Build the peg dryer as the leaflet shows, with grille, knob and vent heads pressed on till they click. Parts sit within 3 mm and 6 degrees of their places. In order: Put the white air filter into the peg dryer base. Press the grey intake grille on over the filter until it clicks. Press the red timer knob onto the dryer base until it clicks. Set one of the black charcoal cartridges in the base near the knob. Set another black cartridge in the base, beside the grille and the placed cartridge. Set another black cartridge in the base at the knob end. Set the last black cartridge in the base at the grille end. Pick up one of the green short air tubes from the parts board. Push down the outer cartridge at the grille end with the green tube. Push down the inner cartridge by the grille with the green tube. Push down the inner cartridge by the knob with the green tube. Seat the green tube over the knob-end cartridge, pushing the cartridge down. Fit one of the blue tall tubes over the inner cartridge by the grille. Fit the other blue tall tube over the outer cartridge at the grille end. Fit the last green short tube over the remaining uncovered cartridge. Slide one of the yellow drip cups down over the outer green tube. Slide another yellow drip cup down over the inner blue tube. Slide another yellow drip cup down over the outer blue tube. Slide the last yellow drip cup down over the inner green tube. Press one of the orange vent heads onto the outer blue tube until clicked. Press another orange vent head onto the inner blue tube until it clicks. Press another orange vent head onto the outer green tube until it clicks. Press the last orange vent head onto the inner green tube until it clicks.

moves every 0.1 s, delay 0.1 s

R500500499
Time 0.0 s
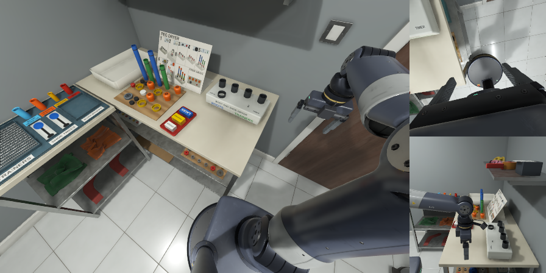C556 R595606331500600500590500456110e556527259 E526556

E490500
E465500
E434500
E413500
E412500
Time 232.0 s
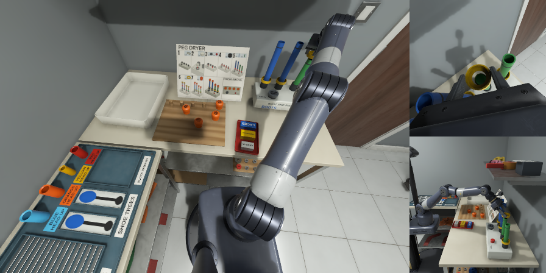C556 R638591435536569563587501450057e574564326 E500556

R500507497
R500504498
R500505499
R499507499
R499510499
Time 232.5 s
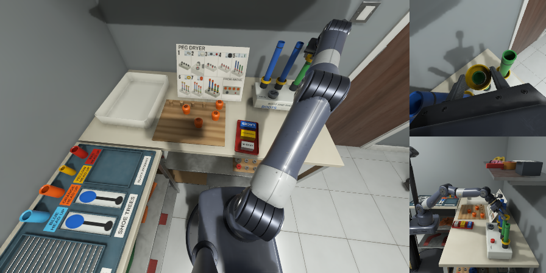C556 R638596434536569563587501450057e574563325 E500556

R499515499
R500523499
R500528499
R500531498
R500532498
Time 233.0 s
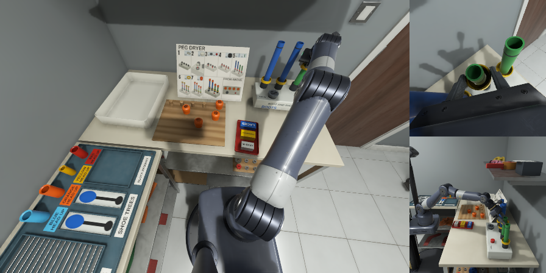C556 R638609434536569563587500450057e574563325 E500556

R500531499
R499531499
R499528499
R499526499
R500520499
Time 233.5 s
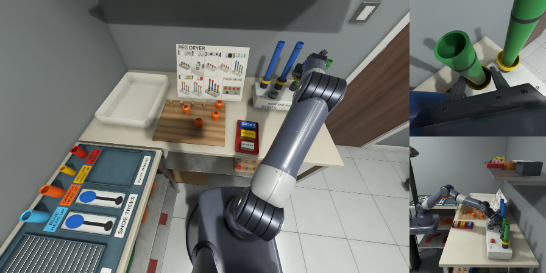C556 R638625434536569563587500450057e575565326 E500556

R500513499
hold
R499501499
hold
hold
R500498499500500500514
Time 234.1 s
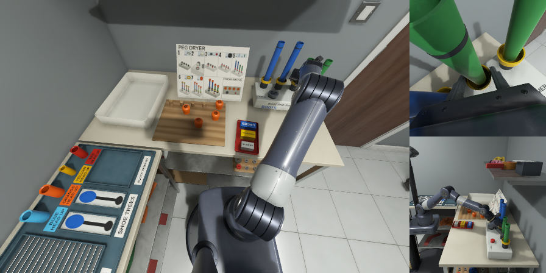C556 R638630435536569563587501450057e575567327 E500556

hold
hold
hold
hold
hold
R495495490
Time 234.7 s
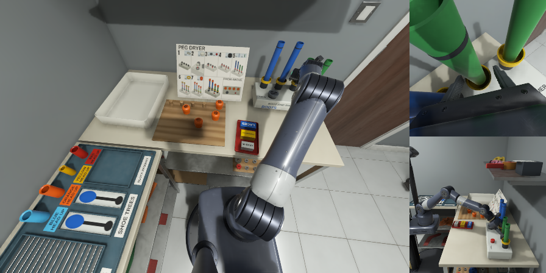C556 R638630435536569563587500450071e575567327 E500556

R489490481
R483488477
R478493478
R474497480500499499500
R470498481501497499500
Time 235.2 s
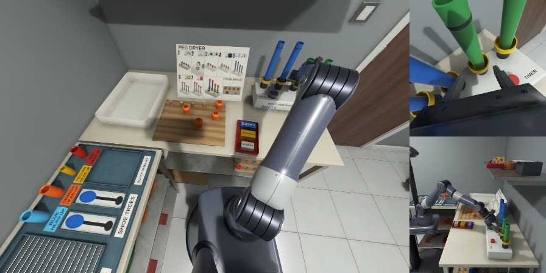C556 R628626424536568563587500450071e569554319 E500556

R463500480501496500500
R457501477502495500500
R454503477502494499500
R453504477502493499500
R451504477502493499500
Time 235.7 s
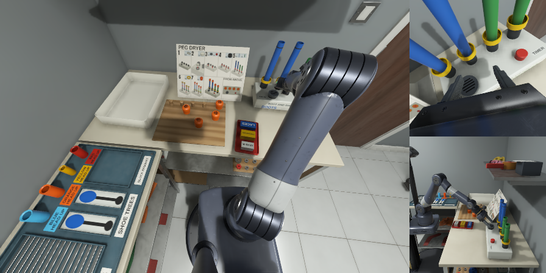C556 R607628414531566569591500458071e561544311 E500556

R451504477502493499500
R451505478503493499500
R451505478503494499500
R450505479503493499500
R449506480503493500500
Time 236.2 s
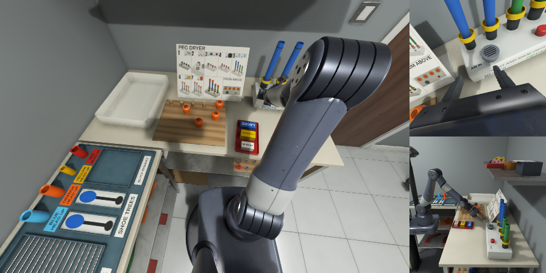C556 R581630401524561575595500470071e550535301 E500556

R450506480503493500500
R449506479503493499500
R449506479503492499500
R449506479503491500500
R449506479504491500500
